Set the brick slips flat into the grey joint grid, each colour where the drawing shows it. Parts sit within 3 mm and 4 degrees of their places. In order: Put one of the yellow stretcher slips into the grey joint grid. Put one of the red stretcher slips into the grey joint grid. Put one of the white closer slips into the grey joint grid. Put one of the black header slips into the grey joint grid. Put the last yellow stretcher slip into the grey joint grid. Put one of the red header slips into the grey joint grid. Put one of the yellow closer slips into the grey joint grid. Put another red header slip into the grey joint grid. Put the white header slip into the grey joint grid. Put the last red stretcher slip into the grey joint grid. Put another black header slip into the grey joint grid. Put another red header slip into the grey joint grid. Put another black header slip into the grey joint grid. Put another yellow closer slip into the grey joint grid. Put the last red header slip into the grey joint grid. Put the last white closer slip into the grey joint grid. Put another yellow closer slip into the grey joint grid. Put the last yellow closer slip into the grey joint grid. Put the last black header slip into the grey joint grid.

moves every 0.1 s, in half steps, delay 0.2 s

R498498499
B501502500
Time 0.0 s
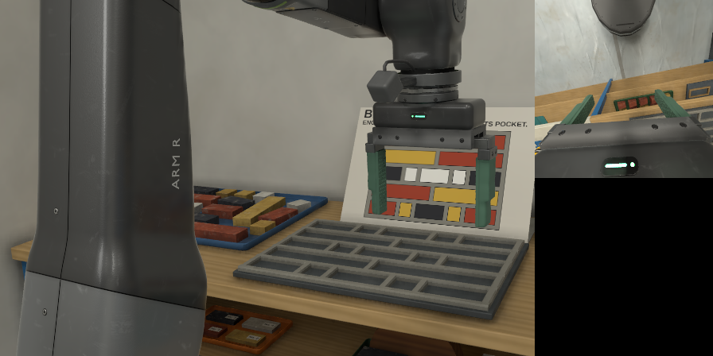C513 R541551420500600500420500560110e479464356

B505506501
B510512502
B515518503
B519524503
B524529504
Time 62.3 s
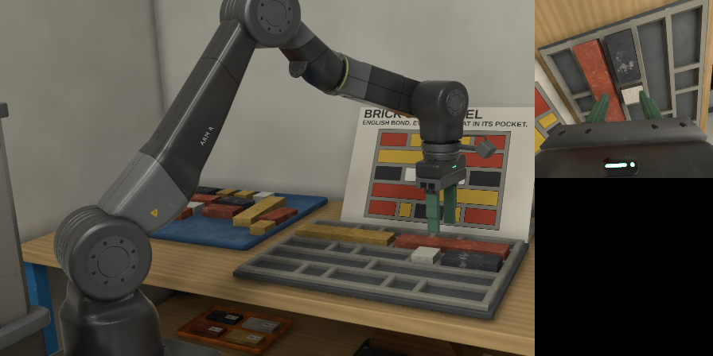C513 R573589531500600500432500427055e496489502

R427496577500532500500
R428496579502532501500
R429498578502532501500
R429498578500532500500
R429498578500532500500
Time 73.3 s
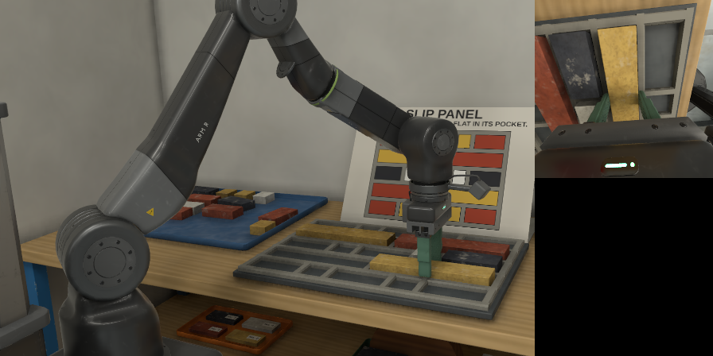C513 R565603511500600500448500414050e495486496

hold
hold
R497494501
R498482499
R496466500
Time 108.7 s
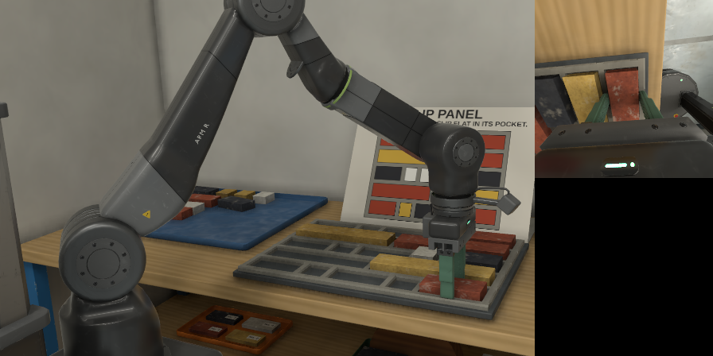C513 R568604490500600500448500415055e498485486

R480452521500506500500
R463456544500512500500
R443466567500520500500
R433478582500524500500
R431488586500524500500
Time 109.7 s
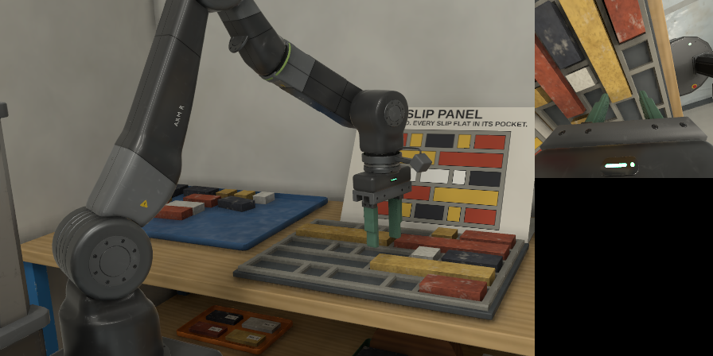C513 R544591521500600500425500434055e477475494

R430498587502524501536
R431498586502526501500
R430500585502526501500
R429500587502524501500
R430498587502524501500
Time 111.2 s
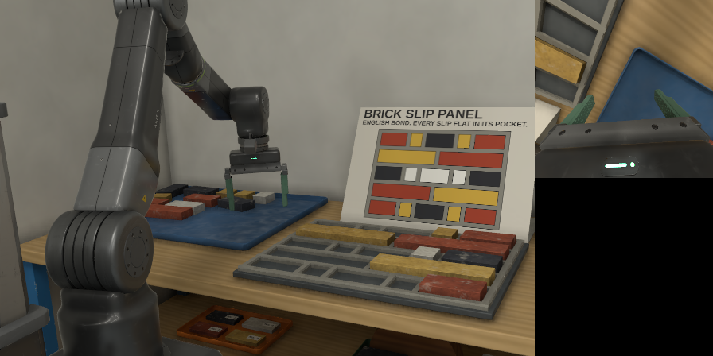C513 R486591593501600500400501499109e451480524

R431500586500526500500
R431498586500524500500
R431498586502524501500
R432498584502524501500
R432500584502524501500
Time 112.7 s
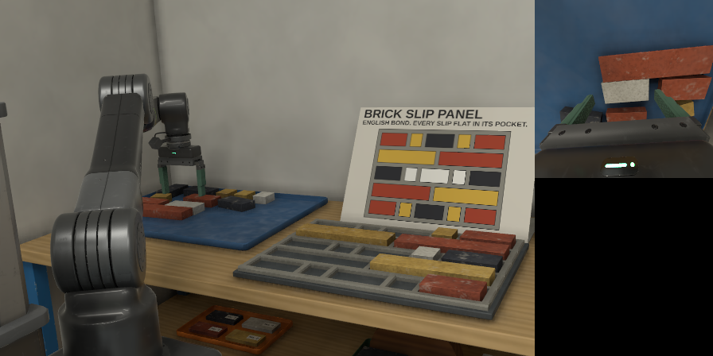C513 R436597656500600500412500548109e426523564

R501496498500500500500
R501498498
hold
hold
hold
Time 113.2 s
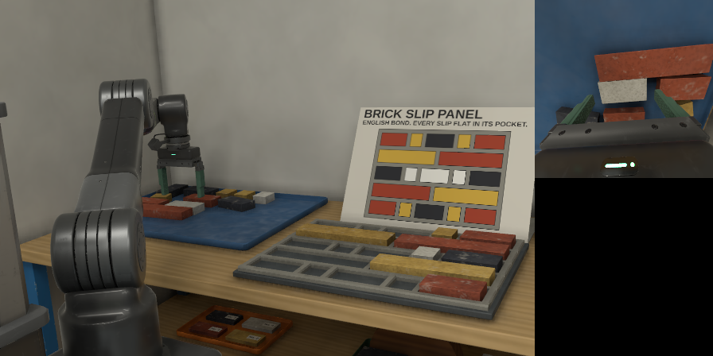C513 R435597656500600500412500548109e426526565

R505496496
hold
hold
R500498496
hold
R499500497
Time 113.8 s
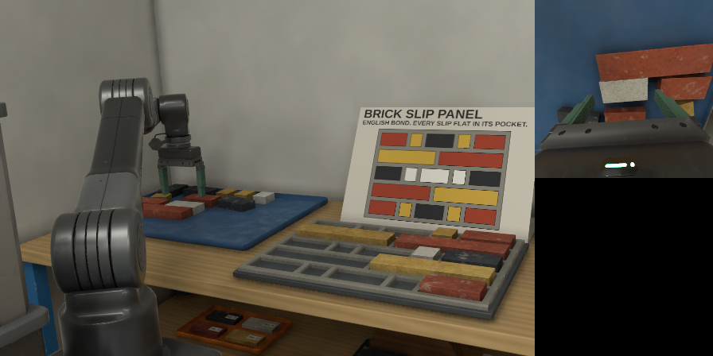C513 R436597656500600500412500548109e426525565

R501514498
R501530498
R501536498
R499532497
R499518497
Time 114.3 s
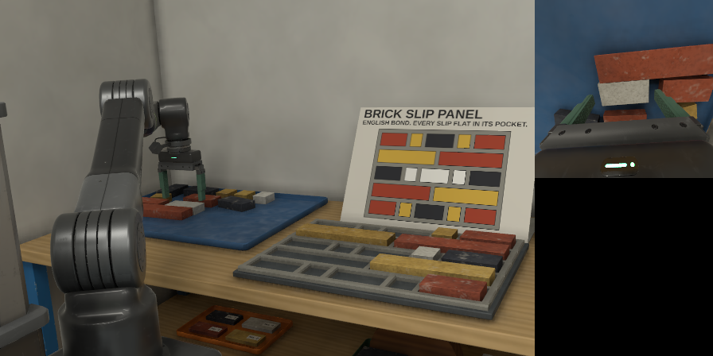C513 R436601656500600500412500548109e426526565

R501506498
hold
R502498496500500500460
R500498496500500500460
R500498496500500500460
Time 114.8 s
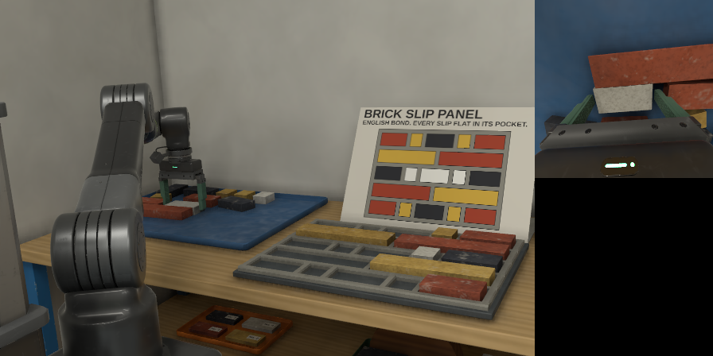C513 R436606656500600500412500548109e426528566

hold
R501496498
R501496498502500501490
R501496498502500501490
R501498498500500500490
hold
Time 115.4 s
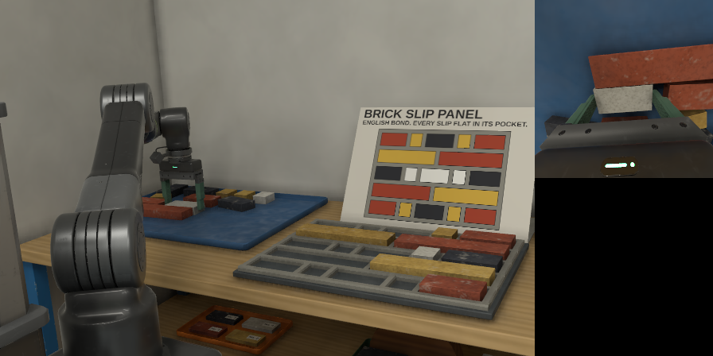C513 R436606656500600500412500548097e426528566

hold
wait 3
R500482496
R500464496
R506444494
R513436484
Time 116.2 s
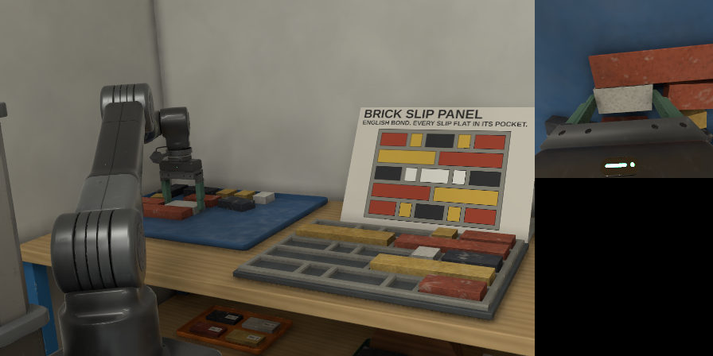C513 R436605656500600500412500548097e426528566

R535440460
R556454437
R569468426
R573480423500502500500
R571490422
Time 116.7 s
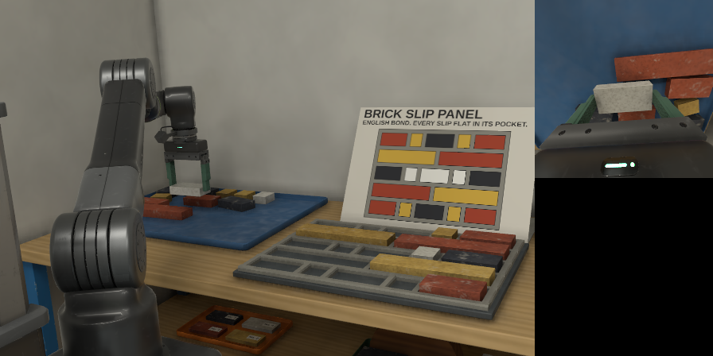C513 R443591648500600500412500548097e430513558

R572494421
R574496422
R574496422
R572496421498502499500
R572496421
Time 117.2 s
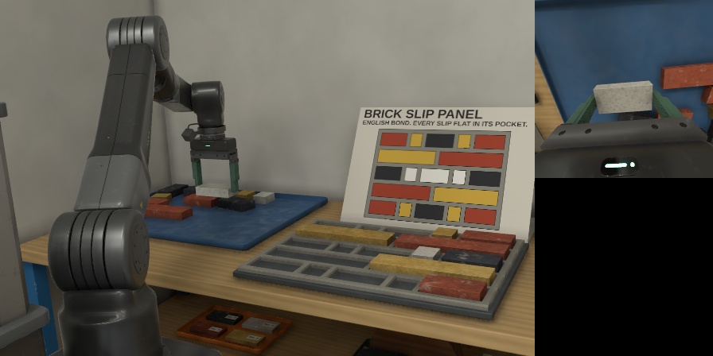C513 R463589628500600500412500548097e440495544

R573496423500502500500
R574496422
R572496421
R571496422
R571498422
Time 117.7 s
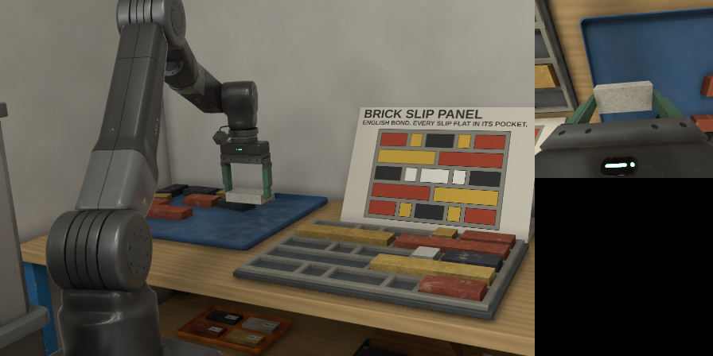C513 R484589607500600500413500549097e449486532

R574498422500502500500
R572496421
R571496422
R571498422498502499500
R571498422
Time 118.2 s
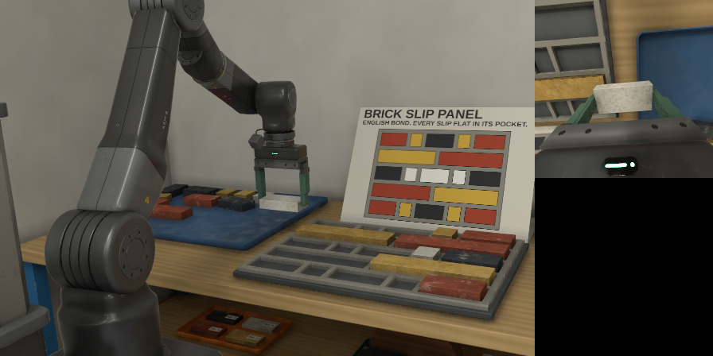C513 R504589586499600501414499550097e458480522

R571498422
R573496423
R573498423
R571500422
R571506422501502498500
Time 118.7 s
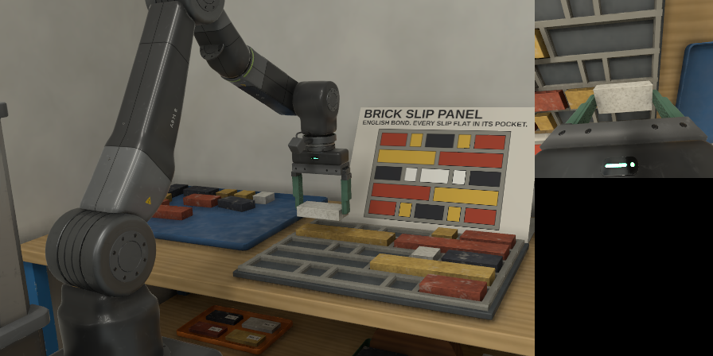C513 R524589565499600500414499551097e467478513

R567510425
R557516435
R548520449498500499500
R534522462
R520520475
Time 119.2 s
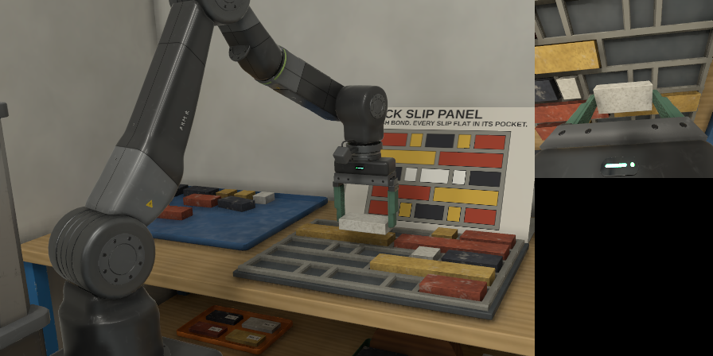C513 R544591545500600501414499552097e478480506

R508510489
hold
hold
hold
hold
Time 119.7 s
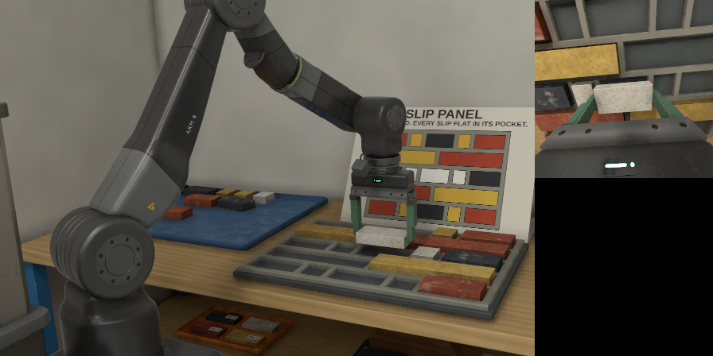C513 R549596539500600500414500552097e483482506

R496498500
hold
R496498500
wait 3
R498508499
R498520499
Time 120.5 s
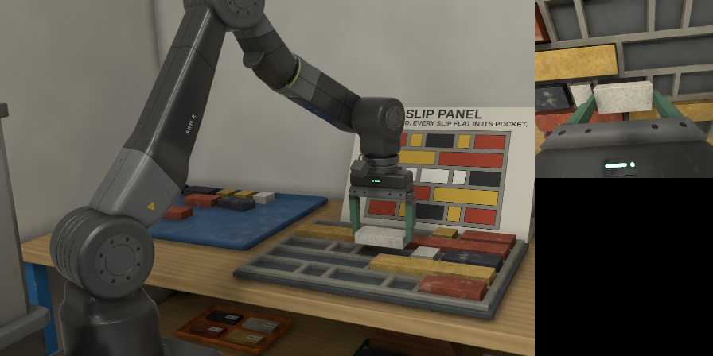C513 R549596539500600500414500552097e482482506

R498528499
R496528498
R496520498
R498512499
hold
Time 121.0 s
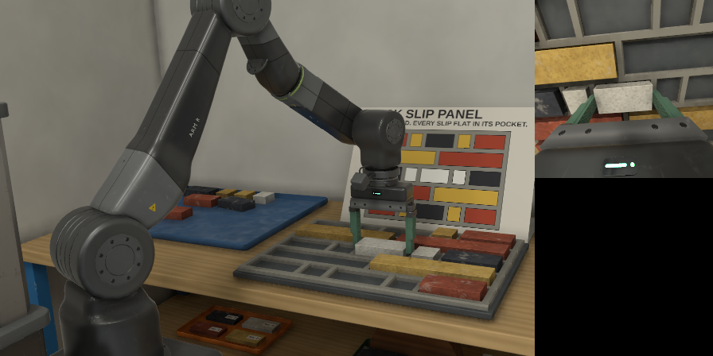C513 R549603539500600500414500552097e485484508

hold
R497502501500500500514
R497502501500500500505
hold
hold
R498490499
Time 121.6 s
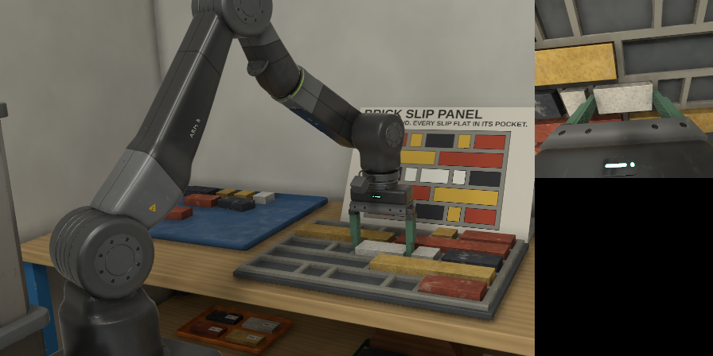C513 R549604539500600500414500552108e485485509

R498474499500500500500
R494456503500496500500
R483446511500492500500
R462446529500484500500
R439456551500474500500
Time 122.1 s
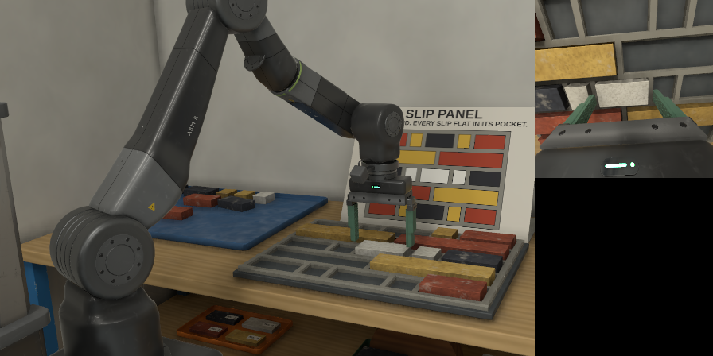C513 R548598540500600500413500550102e483483507

R422468565500470500500
R417480571500468500500
R415490570500468500460
R415496570500468500500
R415496570502468501500
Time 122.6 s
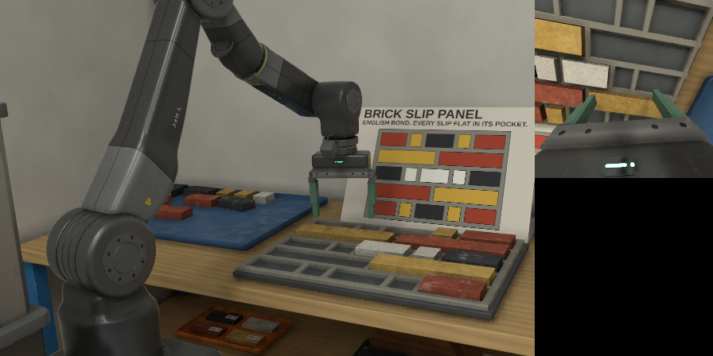C513 R530589556500600499403501526102e470477509

R417498571501468503500
R417500571501468503500
R417500571500468500500
R415498570500468500500
R415498570502468501500
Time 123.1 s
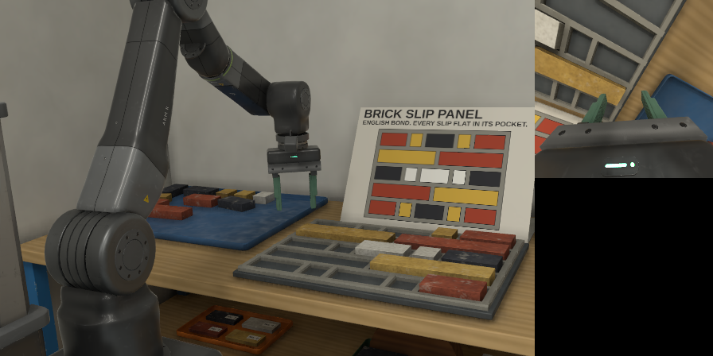C513 R506588576500600499400500495062e460477516

R417498571502468501500
R417500569502468501500
R417498571502468501500
R417498571502468501500
R417500569500468500500
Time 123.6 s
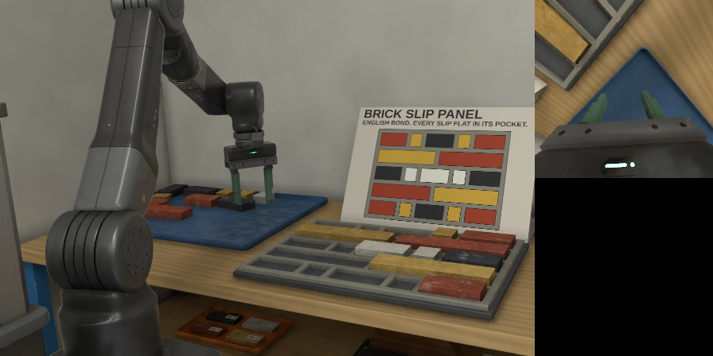C513 R483588595500600500406500465062e449480524

R417500569500468500500
R417498571502468501500
R417498569502468501500
R417498569502468501500
R417498569502468501500
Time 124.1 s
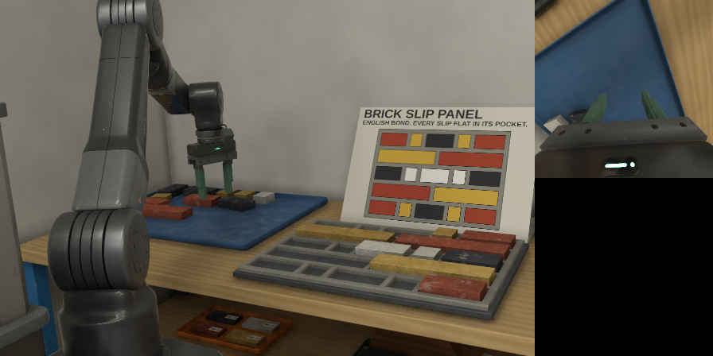C513 R460588615501600500422500438062e439486535

R417498569500468500500
R417498569500468500500
R417500569501470503500
R417498569501476503500
R425498564502484501500
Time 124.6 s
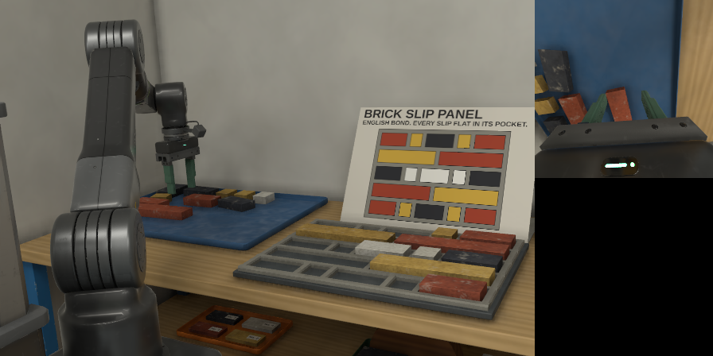C513 R436588635501600499444500417062e428498547

R434498555
R448498542
R462498532
R476498519
hold
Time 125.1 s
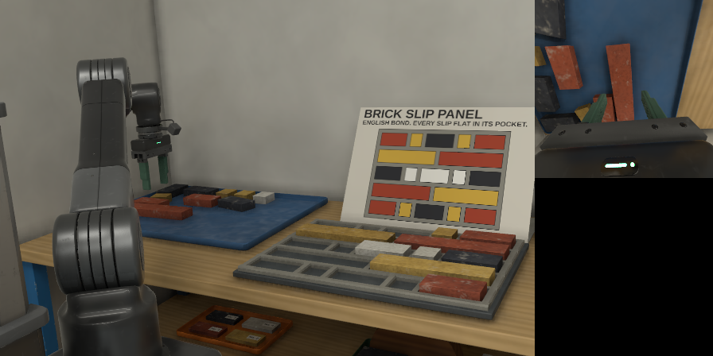C513 R418588651500600500452500412062e418515558

hold
hold
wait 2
R504498497
hold
hold
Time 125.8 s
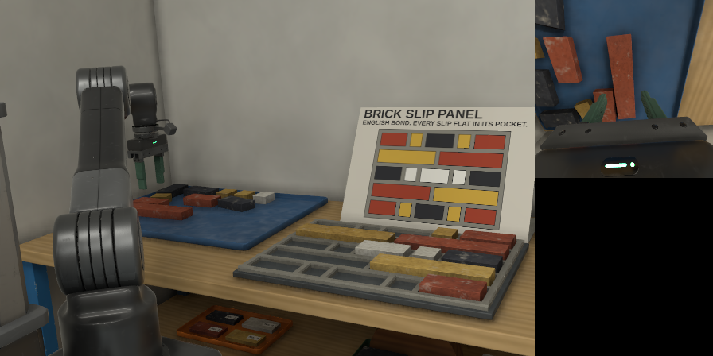C513 R416588652500600500452500412062e416519560

hold
R500510496
R502524496
R501538498
R501548498
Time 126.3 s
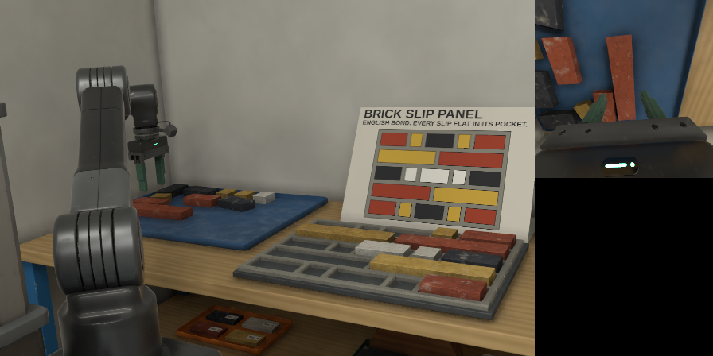C513 R416590652500600500452500412062e417519560

R501550498
R502544496
R500534496
R499522497
R499512497
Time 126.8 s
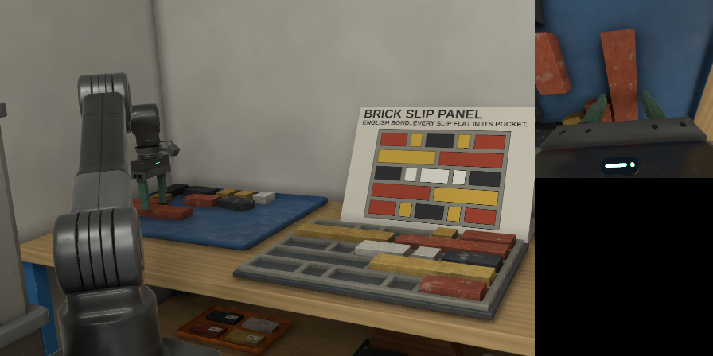C513 R417603652500600500452500412062e416522562

R501504498
R502500496
R502498496500500500460
R501498498500500500460
R501498498500500500460
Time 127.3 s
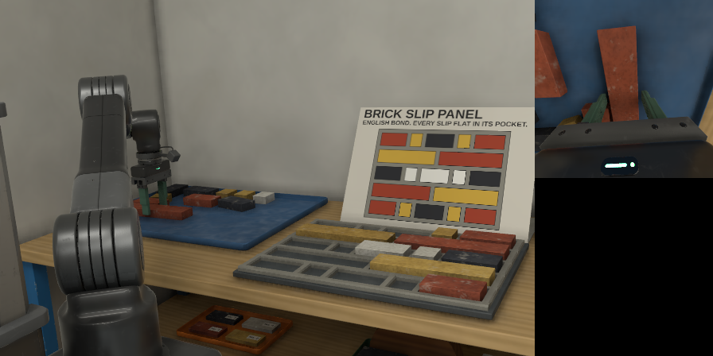C513 R417606652500600500452500412062e416523562

R499498497500500500460
R499498497500500500490
R499498497500500500490
R502498496500500500490
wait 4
R499482497
R500464496
R504444493
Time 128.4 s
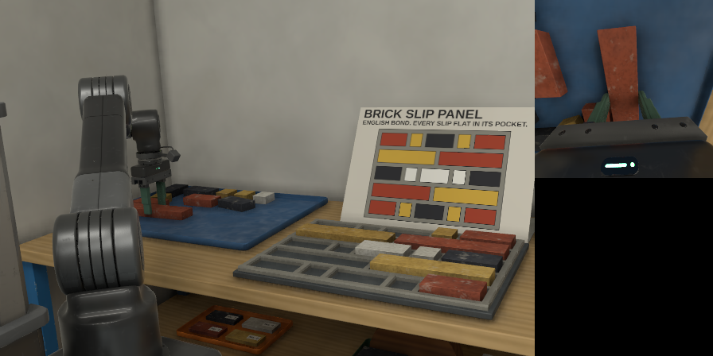C513 R417606652500600500452500412050e416523562

R513432484
R534436462
R555452436
R566468424
R568478421
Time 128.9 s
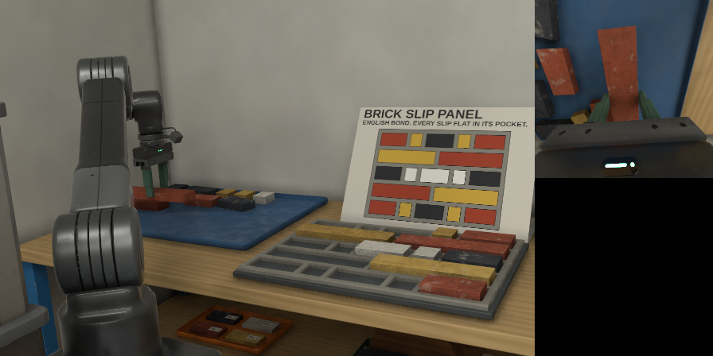C513 R422592647500600500452500412050e419514558

R569488419500502500500
R569492417
R569494417
R570494420
R569494419498502499500
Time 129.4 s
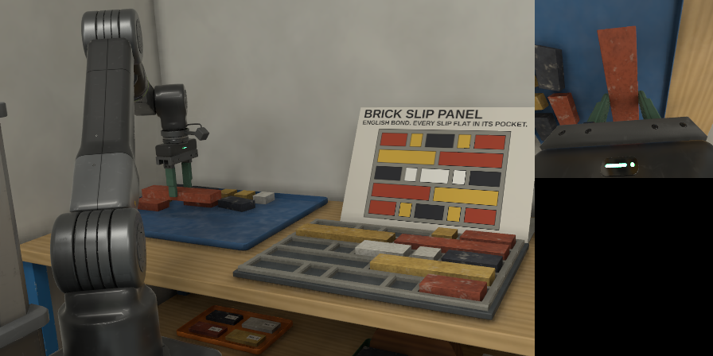C513 R441589625500600500452500412050e428493542

R569496419
R569496419
R570496420
R570494420500502500500
R569494419
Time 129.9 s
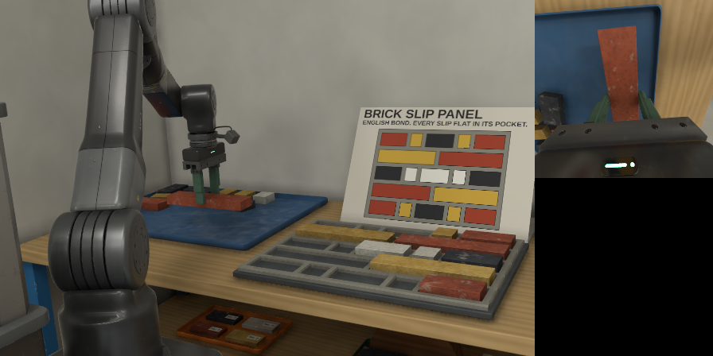C513 R460589603500600500451500413050e437482529

R569496419
R569496419
R570496420
R569496419498502499500
R569496419
